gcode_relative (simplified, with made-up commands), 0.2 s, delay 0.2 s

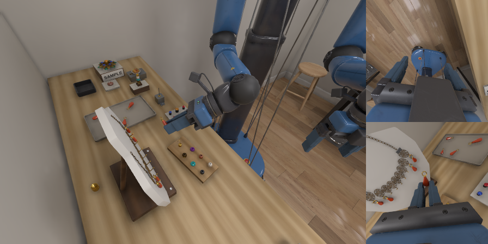R 456 -353 134, 21 -81 -56, -95 -3 -32, 14. L 451 96 121, 0 0 -100, 0 -100 0, 94. Base. Camera 773 -291 509, -67 -6 -74, -13 99 4

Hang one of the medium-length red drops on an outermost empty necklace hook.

T1 G91 G1 X39.1 Y9.0 Z-11.1 A-5.8 B5.9 C13.5 S0.0
